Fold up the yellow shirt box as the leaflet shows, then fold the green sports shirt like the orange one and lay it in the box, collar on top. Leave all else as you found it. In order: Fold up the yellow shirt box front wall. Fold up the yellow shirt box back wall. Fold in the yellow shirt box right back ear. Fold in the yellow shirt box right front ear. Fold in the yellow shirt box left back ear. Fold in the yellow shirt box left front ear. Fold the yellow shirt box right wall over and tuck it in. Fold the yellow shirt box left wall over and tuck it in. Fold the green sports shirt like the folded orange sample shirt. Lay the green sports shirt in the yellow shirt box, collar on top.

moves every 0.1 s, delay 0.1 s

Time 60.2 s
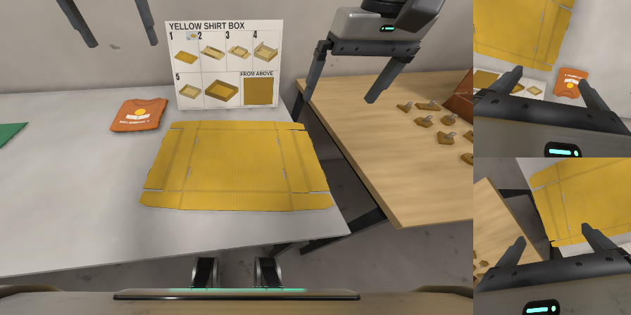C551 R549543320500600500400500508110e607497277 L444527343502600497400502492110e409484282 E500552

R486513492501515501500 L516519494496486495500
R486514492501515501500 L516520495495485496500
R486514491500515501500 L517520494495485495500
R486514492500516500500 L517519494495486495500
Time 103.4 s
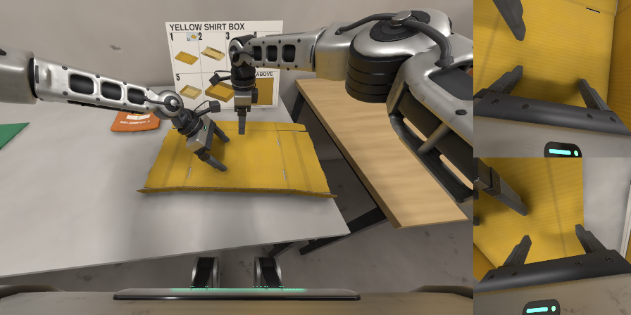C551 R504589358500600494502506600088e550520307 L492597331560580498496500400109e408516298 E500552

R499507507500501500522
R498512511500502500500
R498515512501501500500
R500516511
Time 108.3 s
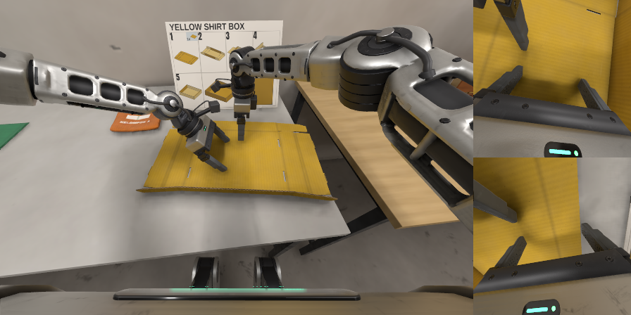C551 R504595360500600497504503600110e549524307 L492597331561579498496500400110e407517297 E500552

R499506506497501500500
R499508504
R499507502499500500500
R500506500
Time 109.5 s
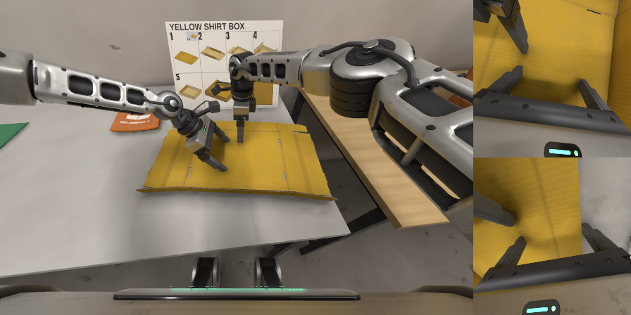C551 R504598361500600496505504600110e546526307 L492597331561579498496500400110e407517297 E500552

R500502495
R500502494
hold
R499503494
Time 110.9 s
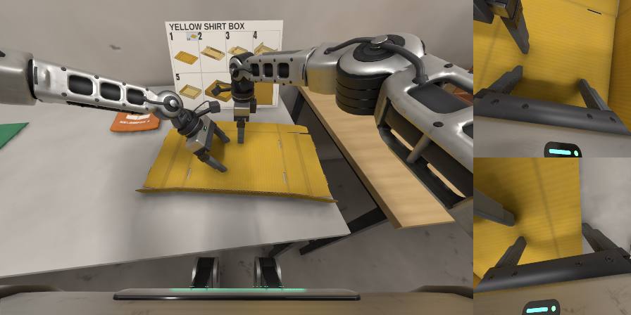C551 R504598360500600497505504600110e548525307 L492597330561579497495500400110e407517297 E500552

R498494493 L499508502
R498493492
R497491492 L499508503500499501500
R497490492
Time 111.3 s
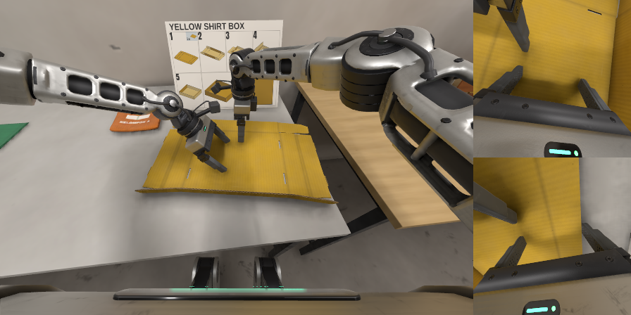C551 R504596359500600496506504600110e549523307 L492597330561579497495500400109e407517297 E500552

R497491491
R497492490 L499508503
R497492490
R497493489
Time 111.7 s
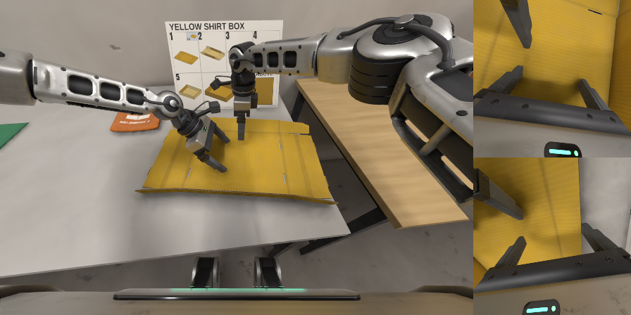C551 R504592357500600496506504600110e551520307 L492597330561579497494500400109e407517297 E500552

R500494494
R500496496
R500498498 L499509502
hold
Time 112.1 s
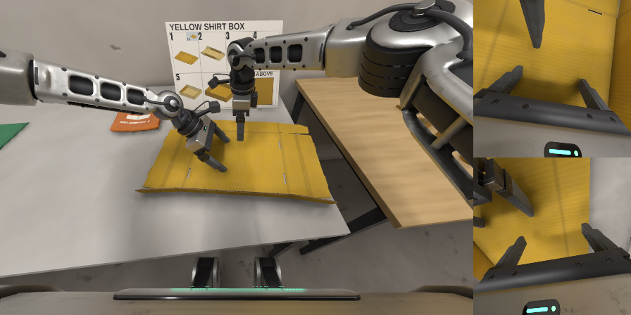C551 R504589353500600495505505600110e554518307 L492597330561579497495500400109e407517298 E500552

hold
R500501501
R501501502
R508503509498501500500
R515506516496502500500
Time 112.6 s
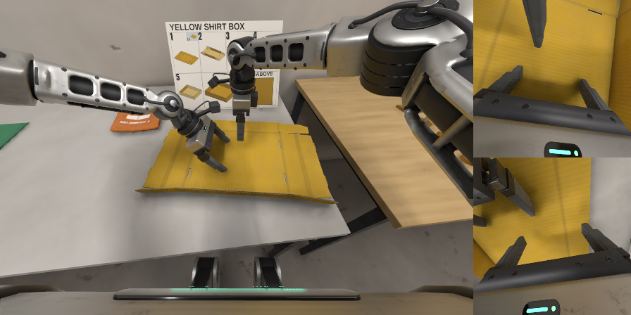C551 R504589353500600495505505600110e554517307 L492597330561579497495500400109e407517298 E500552

R517509518495501500500
R516511516496500500500
R513513510497500500500
R509513504497500500500
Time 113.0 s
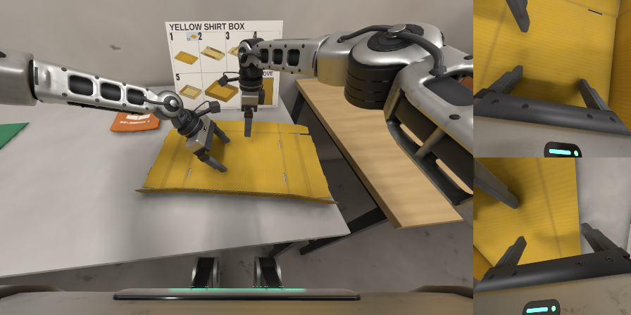C551 R511592360499599488507512599110e550524308 L492597330561579497495500400109e407517298 E500552

R504511500
R501509498
R500506497
R500503497
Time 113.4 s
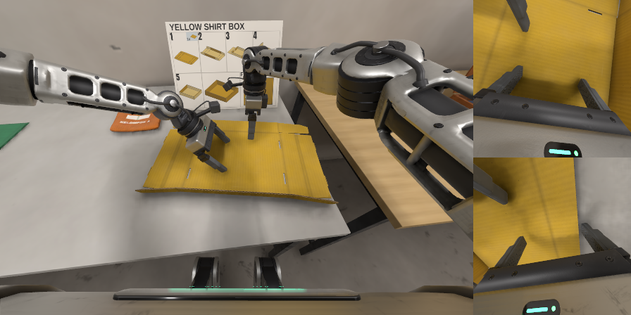C551 R513596360499599486507514599110e550527308 L492597330561579497495500400109e407517298 E500552

R500501496
R500502496
R500501495
R499500494
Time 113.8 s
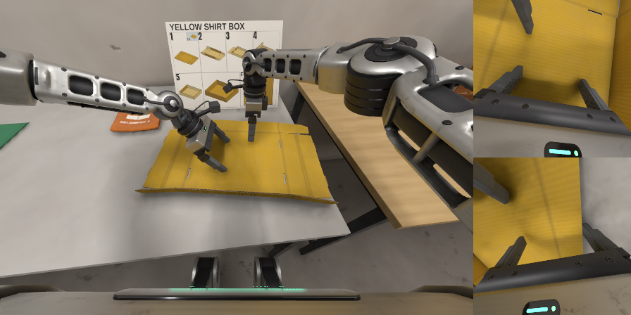C551 R513597358499599487507513599110e553526308 L492597330561579497495500400109e407517297 E500552

R499498494497500500500
R499495494496500501500
R499491492494500501500
R499489491493500500500
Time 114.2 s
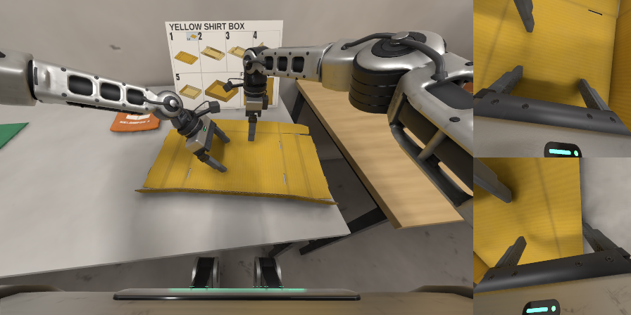C551 R513595358499599487507513599110e554525308 L492597330561579497494500400109e407517297 E500552

R498488489493500500500
R497488488493500500500 L499508503
R497488486493500500500
R497489485493499501500 L499509503
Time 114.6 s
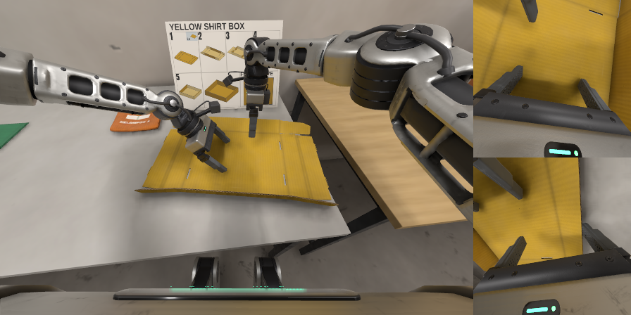C551 R513589355499598480507520598110e553523307 L492597330561579496494500400109e407517297 E500552

R497492484494499501500
R497495483495499500500
R497498483
R497500484
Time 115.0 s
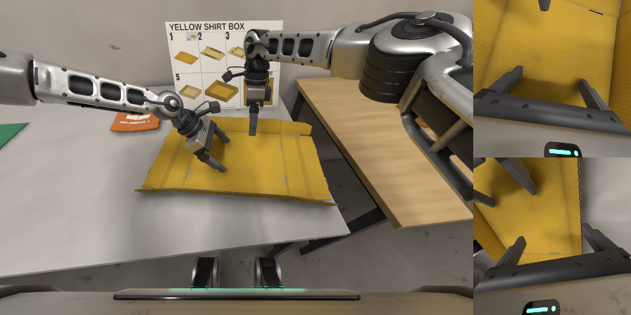C551 R513585350499597475507525597110e556520307 L492597330561579496494500400109e407517297 E500552

R498501489497500501500
hold
hold
hold
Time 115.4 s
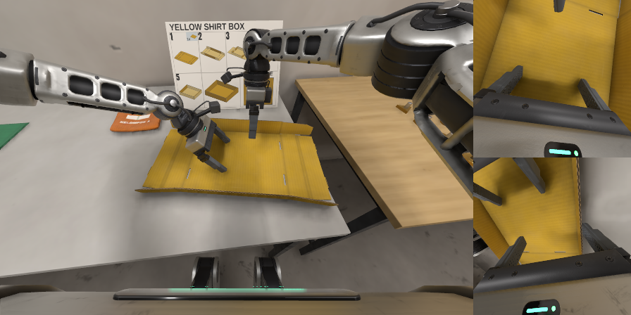C551 R512584347498597475507525596110e559518307 L492597330561579496494500400109e407517297 E500552

R499503490496500500500e501498500
R499504484495500500500
R499506482495500501500
R499508484495500501500
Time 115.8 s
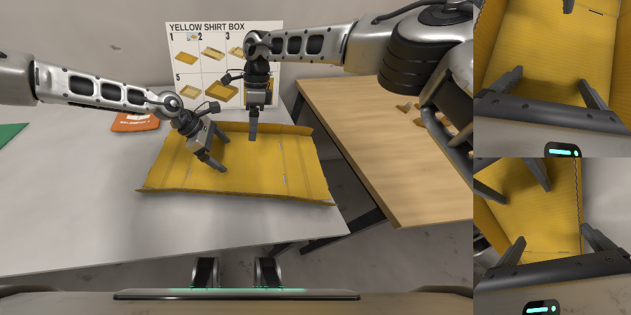C551 R512584344498596473508527596110e561517307 L492597330561579496494500400109e407517298 E500552

R499509486495500500500 L499510503
R499510488495500500500
R499511491495500500500
R499511493495500500500
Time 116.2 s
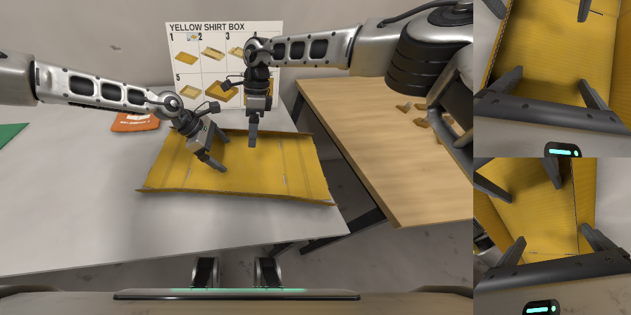C551 R512586339497595470508530595110e563517307 L492597330561579496494500400109e407517298 E500552

R500511494
R500511494496500500500
R500512495
R500512495
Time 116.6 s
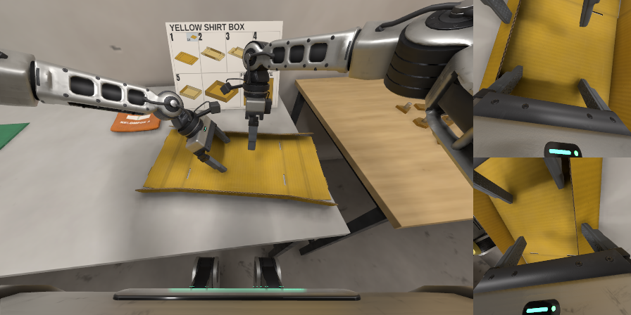C551 R511587338497595469508531595110e564518307 L492597330561579496494500400109e407517298 E500552

hold
R500511496
hold
hold
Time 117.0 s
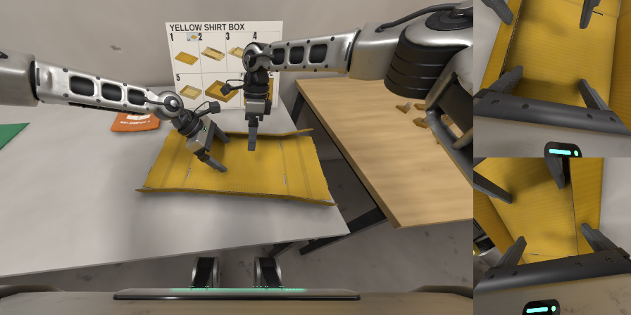C551 R511588338497595469508531595109e564518307 L492597330561579496494500400109e407517298 E500552

hold
hold
hold
R500503501497500500500
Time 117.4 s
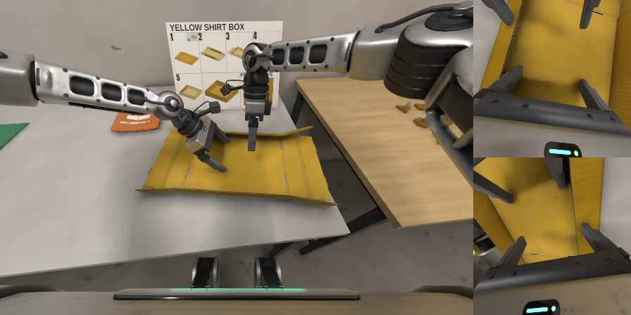C551 R511588337497595469508531595109e564518307 L492597330561579496494500400109e407517298 E500552

R501497505498500500500
R501494511500499500500
R502493515502499500500
R501495518503500500500
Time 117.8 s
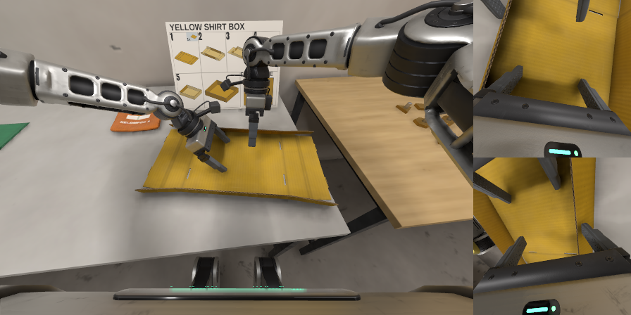C551 R512585341498596471508529595110e563517307 L492597330561579496494500400109e407517298 E500552

R501498519503500500500
R501500519504500500500
R503500518506500499487
R512493515507500499500
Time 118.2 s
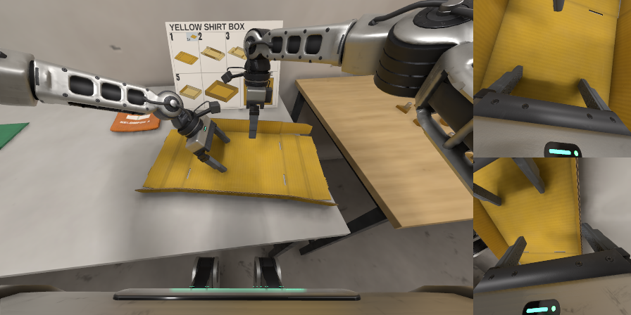C551 R513584348498597477508523597110e560518307 L492597330561579496494500400109e407517298 E500552

R522486512507500500479
R529490512506500500500
R531498514504500500480
R532501515503500500500
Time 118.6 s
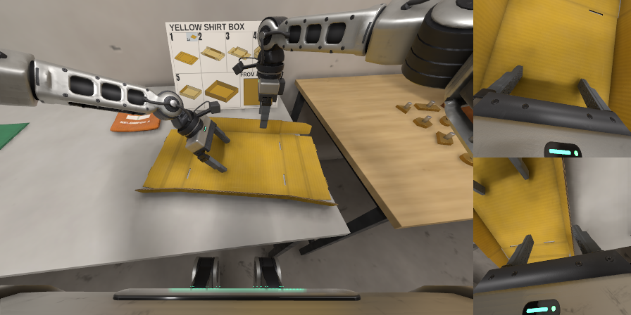C551 R522580353499599487508513599064e567514306 L492597330561579496494500400109e407517298 E500552

R533501515504500499481e516496496
R532501514504500499500
R532501514504500500481
R533502515504500500500
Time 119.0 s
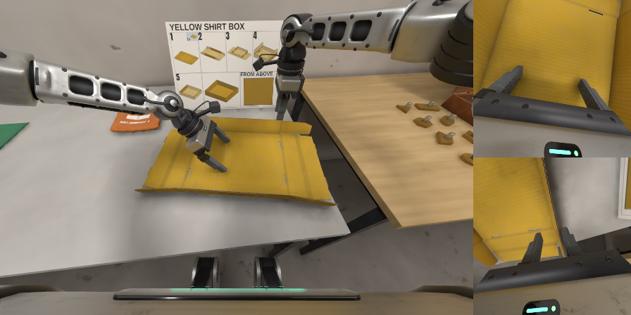C551 R537579359499600493508508599025e574513304 L492597330561579496494500400109e407517298 E500552

R532501515504500499480
R532501515504500499500
R530501514503500500500
R519502509
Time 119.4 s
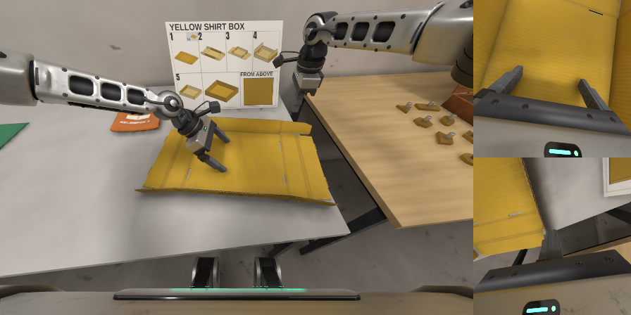C551 R551579365500600499508501600000e581513302 L492597330561579496494500400109e407517298 E500552

hold
hold
hold
R502517499
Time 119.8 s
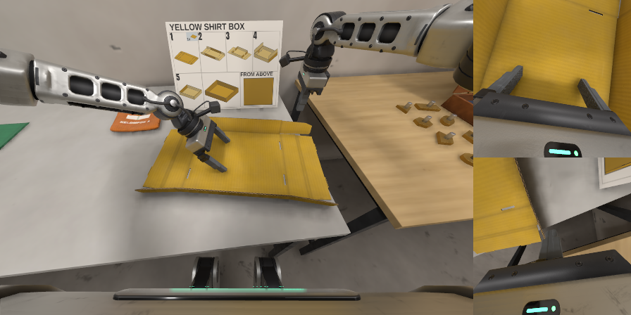C551 R554579367500600499508501600000e582514302 L492597330561579496494500400109e407517298 E500552

R503531497
R503533495500501500500
R501524494
R501512487
